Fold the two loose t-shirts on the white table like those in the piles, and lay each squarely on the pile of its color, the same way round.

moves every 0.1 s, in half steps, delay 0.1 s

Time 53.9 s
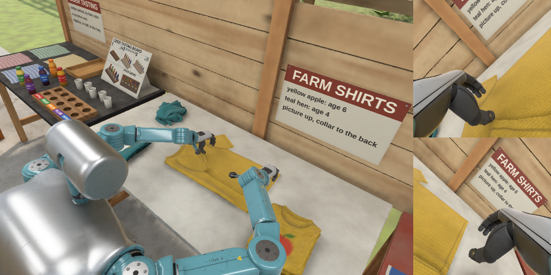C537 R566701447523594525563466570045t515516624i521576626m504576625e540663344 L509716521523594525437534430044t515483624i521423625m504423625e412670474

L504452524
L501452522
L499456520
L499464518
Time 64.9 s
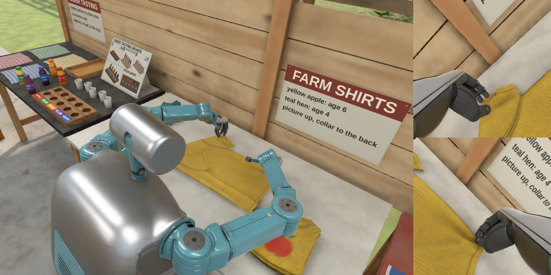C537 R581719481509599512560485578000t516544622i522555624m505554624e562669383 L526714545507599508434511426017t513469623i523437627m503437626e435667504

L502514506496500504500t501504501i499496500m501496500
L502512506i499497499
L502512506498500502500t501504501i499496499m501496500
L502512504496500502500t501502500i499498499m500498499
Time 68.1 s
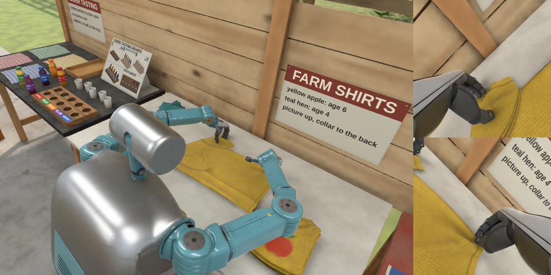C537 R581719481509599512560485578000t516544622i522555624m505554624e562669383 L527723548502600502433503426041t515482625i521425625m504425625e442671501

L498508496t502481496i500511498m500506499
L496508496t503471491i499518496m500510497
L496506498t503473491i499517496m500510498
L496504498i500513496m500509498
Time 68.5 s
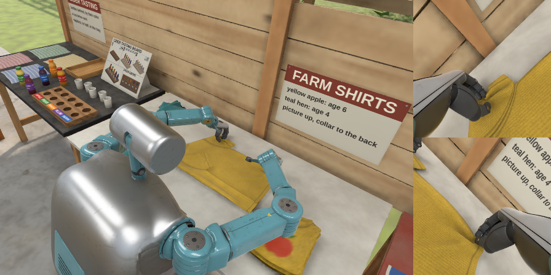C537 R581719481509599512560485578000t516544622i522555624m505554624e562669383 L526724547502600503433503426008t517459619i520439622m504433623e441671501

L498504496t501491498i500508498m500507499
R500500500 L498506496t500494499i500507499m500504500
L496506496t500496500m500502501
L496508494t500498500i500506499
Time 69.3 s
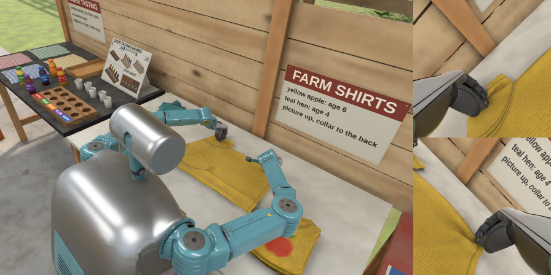C537 R581719481509599512560485578000t516544622i522555624m505554624e562669383 L525724546503600503433504426000t516455621i521442624m504441623e438672502

L492512495t502481491i499517493m500508497
L491510493
hold
L496510496t502481490i499519493m501504499
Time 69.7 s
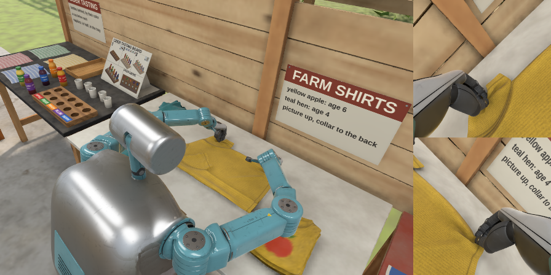C537 R581719481509599512560485578000t516544622i522555624m505554624e562669383 L524724545503600503433504426000t516454621i521442624m504446622e437672503

Lt502480490i499519492m501505499
hold
Li499519492m500505498
hold
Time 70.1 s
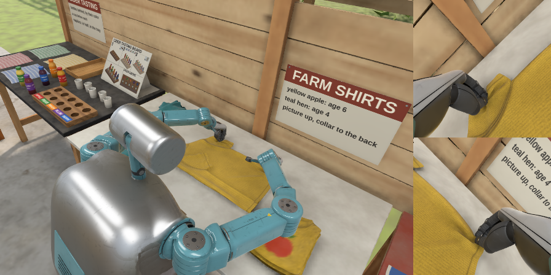C537 R581719481509599512560485578000t516544622i522555624m505554624e562669383 L524723544503600503433504426000t516450619i521443624m505448622e436672503

Lt502483491
Lm500505498
L500508498
Lt503483491
hold
L498506498
L496498496502500498500m501506498
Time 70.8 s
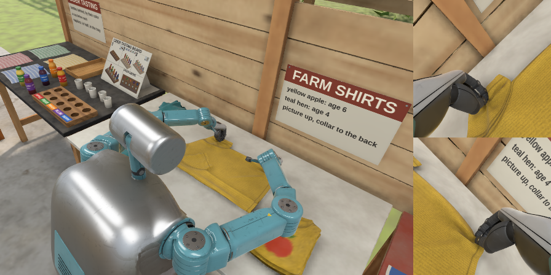C537 R581719481509599512560485578000t516544622i522555624m505554624e562669383 L524724544503600503433504426000t515449619i524447624m504449623e436672503

R500500500 L496488494506500496500i496516493
R498498498 L493476492508500495500t503483491
L493468492508498495500m500506497
R500496498 L493466490506498496500t503486492i494508496m500506497
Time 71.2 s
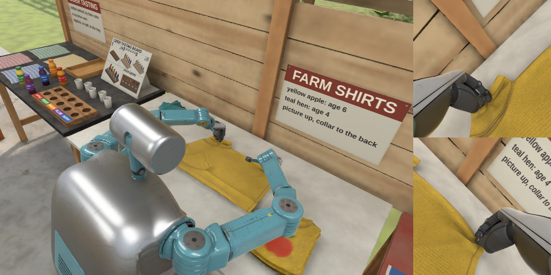C537 R581719481509599512560485578000t516544622i522555624m505554624e562669383 L523720543506600507433509426000t516444617i525455621m505450623e433671504

R498496498 L491468489506500494500t502488494
R496496496502500498500 L491474489506500494500i497509495
L493486492i500511495
hold
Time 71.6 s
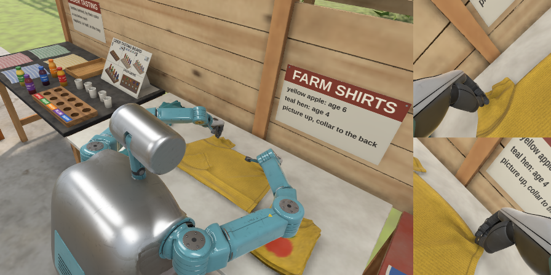C537 R581718480510599513560484578000t516544622i522555624m505554624e563669382 L521714541510599511434515426000t512443617i519455620m503449623e428669506

L500500500i501508496
R500500500 Lt505491494i501507497m501505497
Lt504495497i502504500m500504499
L502502502t502500499i501501501m500501500
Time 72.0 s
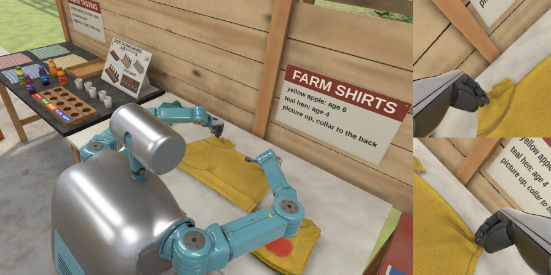C537 R581718480510599513560484578000t516544622i522555624m505554624e563669382 L521714541510599511434515426000t514442617i522455621m503450623e428669506

L502504502498500502500t499511504i500496502m500497501
L504504502496500502500t499522506i500487504m500490502
L504504504496500502500t499519506i501490504m499493503
L506504506t498524506i501487504m500489503
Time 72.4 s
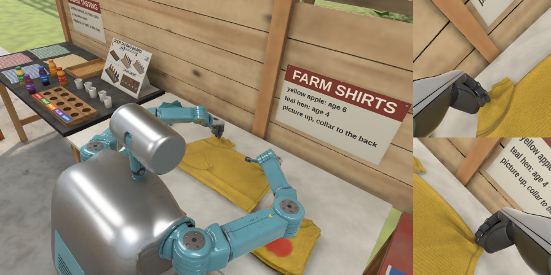C537 R581718480510599513560484578000t516544622i522555624m505554624e563669382 L522715541508599509434513426000t514446617i523451624m503448623e429669506

L506506506498500502500t498520505i502490503m499493502
L506508506496502504500t498523505i502488503m499490501
L505508508t500506501i500497500m501498500
L506506506498500502500t501507501i500493500m501494500
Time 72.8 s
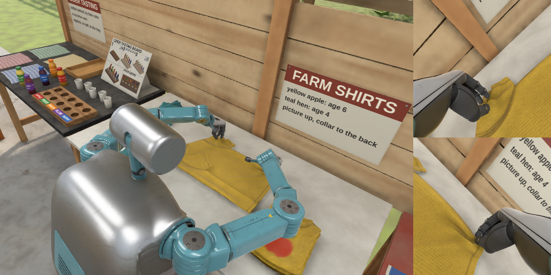C537 R581718480510599513560484578000t516544622i522555624m505554624e563669382 L523716542506600507433509426013t512467622i525439628m502439625e431669505

L506506506498500502500t502502501i499497499m501499500
L507506508496500502500t501506501i499493499m501494500
L506508506496500502500t501502501i498498499m501498500
L504508506496500504500t501507501i498493500m500493500
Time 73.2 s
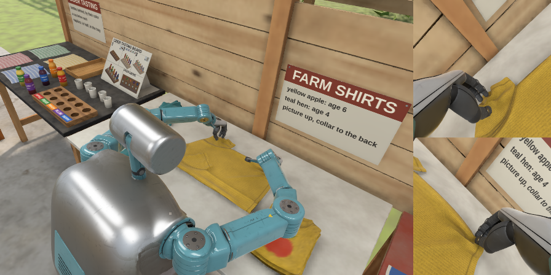C537 R581718480510599512560484578000t516544622i522555624m505554624e563669382 L524717544505600505433507426023t513472623i523434626m504434626e434670504

L504506506t501502501i499498500m500498500
L504504506498500502500t501507501i499493500m500493500
L504504504498500502500t501501501i499499499m500499500
L504504504496500502500t501506500i499494499m500494500
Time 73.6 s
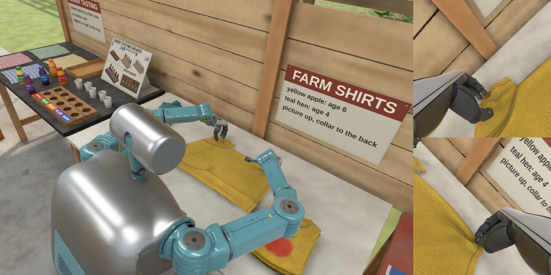C537 R581718480510599512560484578000t516544622i522555624m505554624e563669382 L525718545503600503433504426034t514478624i522428626m504428626e437670503

L502502504496500502500t501507500i500493499m500493500
Lt500507500
L500500500
hold
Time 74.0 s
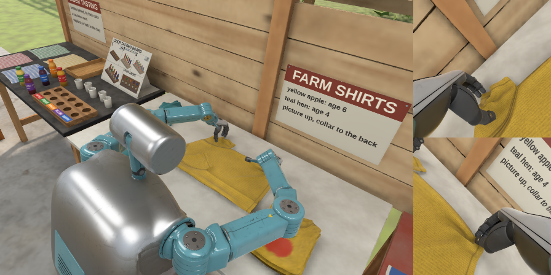C537 R581718480510599512560484578000t516544622i522555624m505554624e563669382 L525719545501600501433502426048t515485625i521422625m504422626e439670502

hold
L500502500
L500508500
L500516500
L500522500
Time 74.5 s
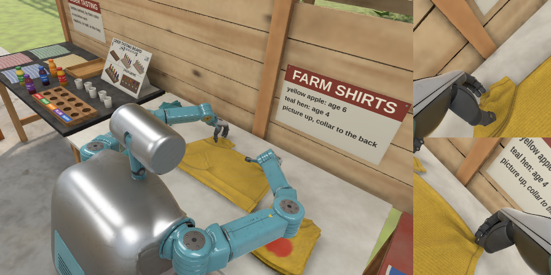C537 R581718480510599513560484578000t516544622i522555624m505554624e563669382 L525720545501600501433502426049t515485625i521421625m504421626e439670502

L500524500
L500518500
L500510500
L500512500
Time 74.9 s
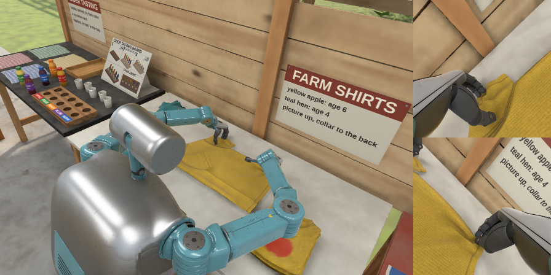C537 R581718480510599513560484578000t516544622i522555624m505554624e563669382 L525723545502600501433502426050t515486625i521421625m504421626e439672502

Lm500499500
Lt501500500
L500510500
hold
Li500499501
hold
L500508500t502499500
Li499499500
hold
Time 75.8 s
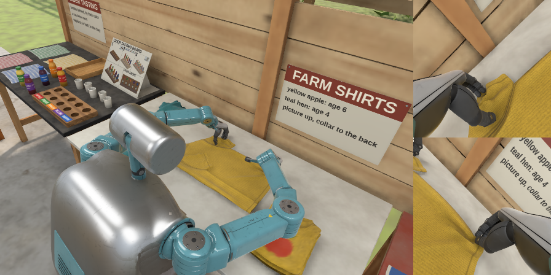C537 R581718480510599513560484578000t516544622i522555624m505554624e563669382 L525723545502600501433502426050t515486624i521421626m504421625e440672502

hold
L498508500t501497500i500502500m500501500
L496510498t501490499i500507499m500503499
L496510496t501483498i500511498m500506499
L496510496t502481497i500513498m500507499
L494508496t501484497i500511498m500507499
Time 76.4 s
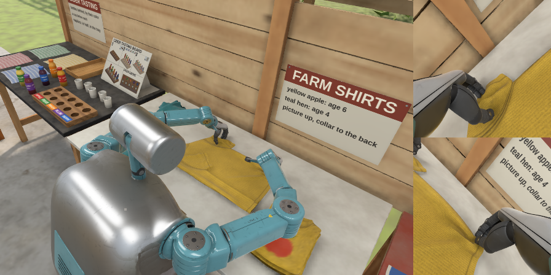C537 R581718480510599513560484578000t516544622i522555624m505554624e563669382 L525723544502600501433502426033t515475623i520429624m504425624e439672502

L494508496t501489498i500508499m500507500
L494508496t500492498i500507499m500506499
L496508494t500497500i500504500m500505500
L494508494t500497500i500504500m500504500
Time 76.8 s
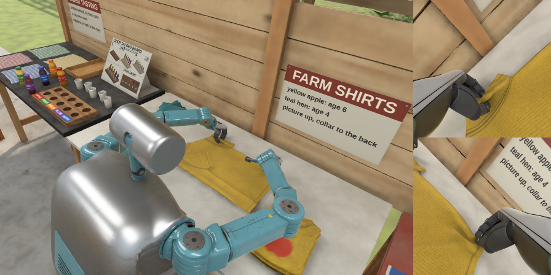C537 R581718480510599513560484578000t516544622i522555624m505554624e563669382 L524724544502600501433502426011t516462621i520439623m504433623e437672503

L494510494t500501501i500501501
L494510494t500497500i500503500m500503500
L494512494t500500501i500502500
L494512496t500495499i500505499m500504500
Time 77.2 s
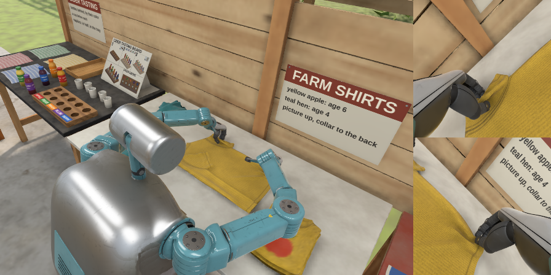C537 R581718480510599513560484578000t516544622i522555624m505554624e563669382 L524724543502600502433503426008t516461621i520440624m504436624e436673503

L494512494i500505499
L492512495t501493498i500506499m500504500
L492512495t501492497i500506498
L492512495t501492497i500507498m500503499
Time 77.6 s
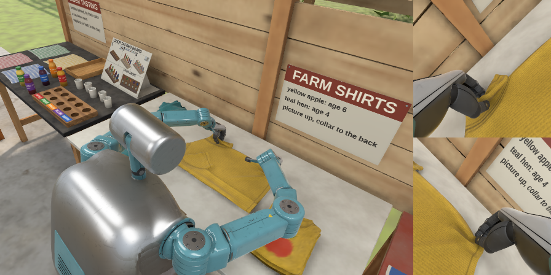C537 R581718480510599513560484578000t516544622i522555624m505554624e563669382 L523724542503600502433503426002t516459621i521443623m504440623e435673504

L491512493t501491497m500503499
L491512493i500508498
L491512493
L494512494t501491497m500503500
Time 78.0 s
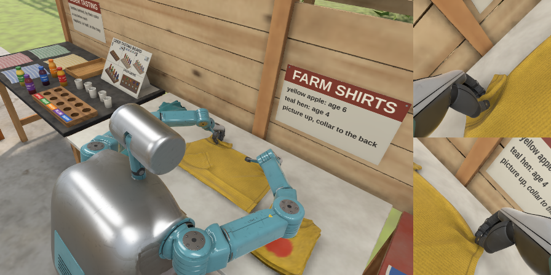C537 R581718480510599513560484578000t516544622i522555624m505554624e563669382 L522724541503600502433503426001t516459622i521443624m504443623e433673504

hold
Lt501490496i499509497
Lm500503499
L496512498t501489496
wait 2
Li499510497
hold
Lm501503499
Lt501488496
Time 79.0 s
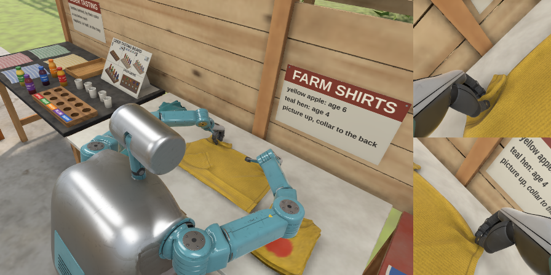C537 R581718480510599513560484578000t516544622i522555624m505554624e563669382 L521723540503600501433503426000t516459622i521444624m504444624e432673504

L496510498500500502500
L494504496504500500500m500503499
L494496494506500498500i500511496
R498498500 L494486494506500496500t501488495m500504499
L494478494506500496500t501487495i499511496
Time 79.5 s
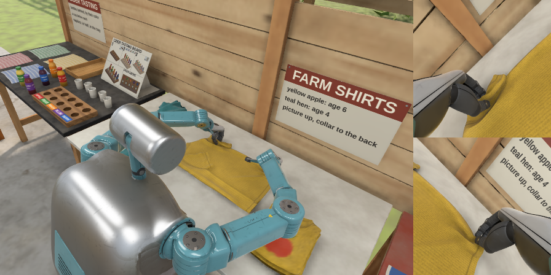C537 R581718480510599512560484578000t516544622i522555624m505554624e563669382 L521723540504600504433505426000t516459623i521443625m504444624e431673505

L494476494506500494500
R498500498 L493478492506500494500
R498498496502500498500 L491480491508500495500
R496496494506502496500 L489480489508500495500
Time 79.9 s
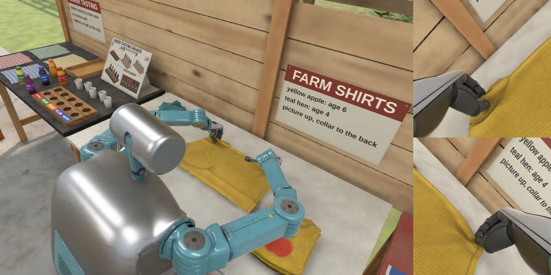C537 R580718480510599513560484578000t516544622i522555624m505554624e563668382 L520718539508599508433511426000t516459623i521443625m504445624e427672506

R495494492506502496500 L489482487506500494500
R493494490504500498500 L487482487506500494500
R491494491504500498500 L487484485506500496500
R491494491506502496500 L485486485506500496500
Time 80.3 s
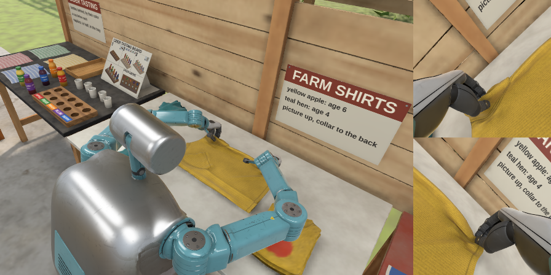C537 R579716479513598516560480577000t516544622i522555624m505554624e564669379 L517714536512598513434518427000t516459623i521443625m504445624e422672507

R491494489506502496500 L485488483506500496500
R489494487506502494500 L485488483506500494500
R487494485508502493500 L485488481508500493500
R485496485508500493500 L483490481508500495500e476496502
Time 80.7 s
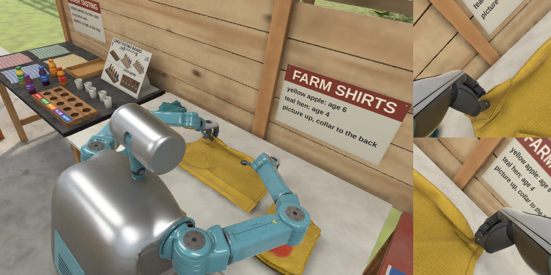C537 R578715477516597520560474575000t516544622i522555624m505554624e566669376 L514711533516597518435524428000t516459623i521443625m504445624e417672508

R487496485508500495500 L483494481506500496500e478496501
R487498485506502496500 L483498481506500496500e478500501
R485500485506502496500 L483502481506500496500i500512496
R485502483506502494500 L483500483506500494500
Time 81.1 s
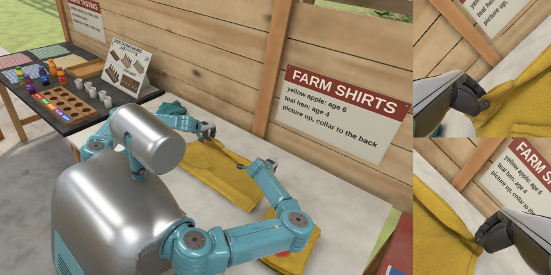C537 R575714474520595525560468574000t516544622i522555624m505554624e567671372 L511710529519596522436530429000t516459623i521443625m504445624e412671508

R485502483506502494500 L483500481506500494500
R485504483506502496500 L483502481508500495500t500486495
R487504485506502496500e503502486 L485502481508500495500m500504498
R487504485506500496500i498482492 L485504483506500496500
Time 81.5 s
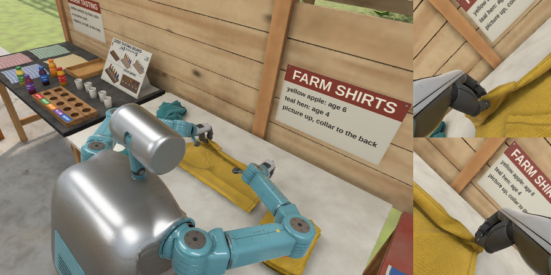C537 R572714470525592529559462571000t516544622i522555624m505554624e568673368 L507710525524593528437536431000t517459623i522444625m504445624e408673508

R487504487506500494500 L485506483506500494500
R489508487508500493500 L485508485506500494500i498512495
R489508489508500493500t504524488i501481491 L485512487508498495500
R489510489508500495500 L487512487508498495500
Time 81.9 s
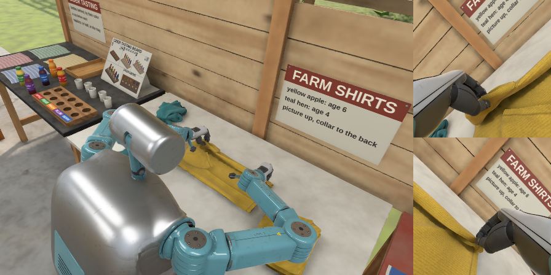C537 R569715467529590533558456569000t515544622i518555624m504553624e568674366 L504711522528591532439542433000t517459623i522444625m504445624e404675507

R491512489506500496500 L489516487506500494500
R493512490506500494500m500491496 L491516491506500494500m500504498
R493512492508502493500i496482492 L491518491506500494500
R494514494508502495500 L493520492508500495500
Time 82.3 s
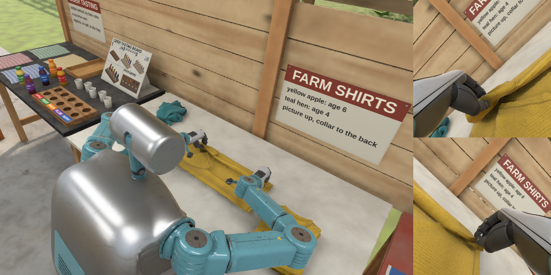C537 R568717465532587538556450566000t517545622i524554624m505553624e568678363 L502713519531588536442548434000t516459623i520443625m504445624e402678506

R494514494506502496500t502525488 L493524492508500495500
R494514494506502494500t502525487i496482491 L496522494506500494500
R494512496506500494500m500491495 L496518496506500494500
R496508496506500496500t503526487i496481491 L498512498506500496500
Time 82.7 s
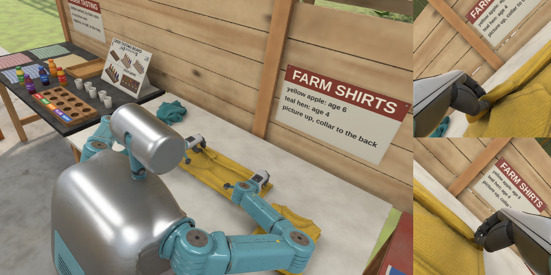C537 R566720464536583541555445563000t517544622i523553625m504553624e567681363 L501718518535584541444553437000t516459623i520443625m504445624e400681505

L500506498
hold
Rt503526486 L500500500
hold
R500500500496500502500t503524488i497482491m501492496 L500500500498500502500t501487495i500512496m501504499e502490504
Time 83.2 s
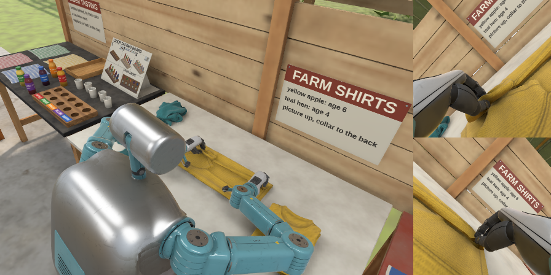C537 R566720464538582544554442561000t516545623i523553625m503552624e567683362 L501719518536583543445556438000t516459623i520443625m504445624e400683505

R502498502490502507500t501513494i498490495m501496498 L500496502492500505500t500494498i500507498m501501500
R502496502489502511500t500497500i499501499m501504500 L500494502489500509500t499504500i500500499m500496500
R500494502487502513500t499489502i500506500m501507501e505474510 L500494500487500511500t499507501i500497500m500495501
R500492500487502513500t499488502i499505500m500507501 L500494500487502511500t499508501i500495500m500494501
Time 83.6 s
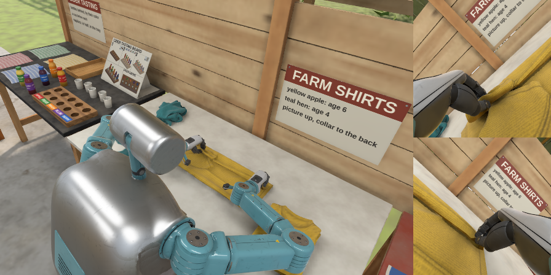C537 R566720464535585539557448564000t516544623i522555625m504554624e567681363 L500719518534586539443551436001t516460623i521444625m504444625e400681505

R502490500487502511500t500487502i499507501m500508501 L500492500487502511500t499508501i500494500m500495501
R502492500487500511500t500494500m500504500 L500490500487502511500i500495500m500496500
R502490502485500513500t500495500i500505500m500505500 L502490500487500511500t500504500i500495500m500496500
R500488502483502515500 L502488502487500513500t500503500m500496500
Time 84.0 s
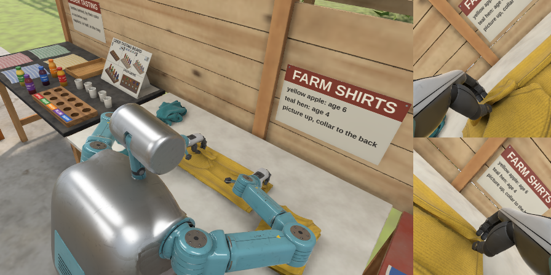C537 R566719463527591530561459568017t515531625i521562626m504563625e568676365 L500717517527592530439540432016t515469624i521438625m504438625e401677506

R500486504481502517500t500496500i500504500m500504500 L502488504483500517500t500504500i500496500m500496500
R502482506479500519500i500504500m500503500 L505484508479500519500t500504500i500497500m500496500
R502478506477500520500t500496500i500504500m500504500 L509480509477500520500t500504500i500496500m500496500
R500476506477500520500t500496500i500503500 L511478509477500520500t500504500i500497500m500497500
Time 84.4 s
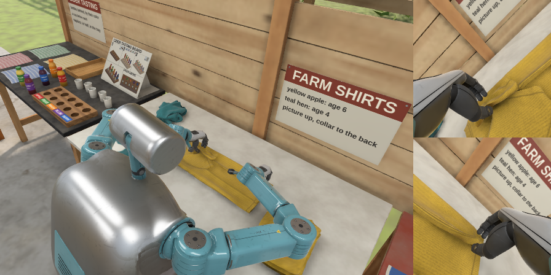C537 R566717463518597519565474571024t515527624i521566625m504566625e568671368 L500716518518596520435527429024t515473624i521433625m504433625e405673507

R500476506479500519500t500496500i500504500m500504500e494466526 L511478511477500520500t501504500i500496500m500497500
R501476508479500521500t500496500m500504500 L511480511477500522500t501504500i500496500m500496500
R501476508477500522500t500496500i500504500m500504500 L511480511477500522500t500504500i500496500m500496500
R501480508477500522500t500496500i500503500m500503500 L509482511477500520500t500504500i500497500m500496500e540474499
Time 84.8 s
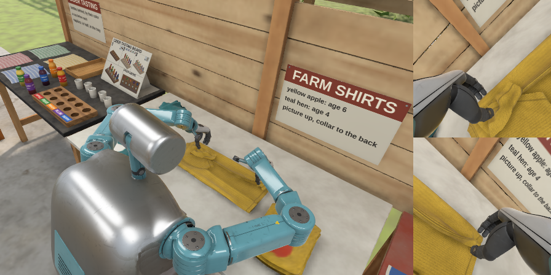C537 R565711464501600501568499574034t515523624i521571625m504571625e566665374 L502711519501600501433502426034t515478624i521428625m504428625e412668508

R502486506477500520500t500496500i500504500m500504500 L509486509477500520500t500504500i500497500m500497500
R500490504483500515500 L506492506483500517500
R500496502491500509500 L504496502491500509500
hold
